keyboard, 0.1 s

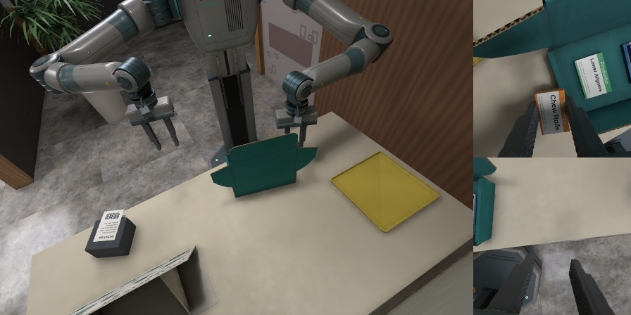R -315 542 576, 0 100 0, -98 0 -20, 50. L 125 665 623, 0 100 1, -100 0 -2, 38. Base. Camera 790, -10 74 66, 99 14 0

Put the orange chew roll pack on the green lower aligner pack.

L> a21 f4 s5 q2 x9
